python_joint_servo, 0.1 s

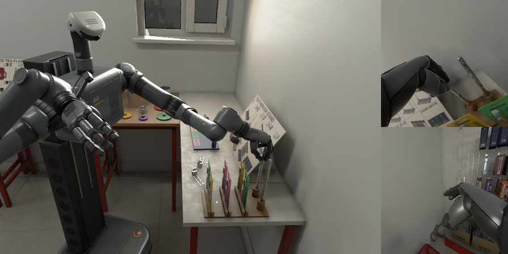R joints -30 65 80 144 -117 82 -97, 393 -375 442, 75 11 -65, 45 -81 39, 96, tips 17 -13 122, 29 106 123, 6 107 125, -18 107 121. L joints 64 11 -44 61 3 -81 69, 768 31 204, 24 10 -96, -90 -34 -26, 2, tips 17 -39 123, 24 -56 124, 6 -58 124, -13 -40 64. Torso joints 639. Base. Camera 727 -860 772, -24 85 -47, 96 29 3
right.servo_j([-0.528, 1.142, 1.390, 2.509, -2.035, 1.438, -1.691])
right.gripper.move(0.096)
right.move_thumb(0.017, -0.013, 0.122)
right.move_index(0.029, 0.106, 0.123)
right.move_middle(0.006, 0.107, 0.125)
right.move_ring(-0.018, 0.107, 0.121)
left.servo_j([1.124, 0.188, -0.770, 1.061, 0.057, -1.409, 1.201])
left.gripper.move(0.002)
left.move_thumb(0.017, -0.039, 0.123)
left.move_index(0.024, -0.056, 0.124)
left.move_middle(0.006, -0.058, 0.124)
left.move_ring(-0.013, -0.040, 0.064)
torso.move(0.639)
base.move(0.000, 0.000, 0.000)

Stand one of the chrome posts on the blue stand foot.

left.servo_j([1.127, 0.189, -0.766, 1.067, 0.058, -1.416, 1.198])
left.gripper.move(0.000)
left.move_thumb(0.019, -0.053, 0.118)
left.move_index(0.024, -0.050, 0.122)
left.move_middle(0.006, -0.050, 0.121)
left.move_ring(-0.013, -0.040, 0.061)
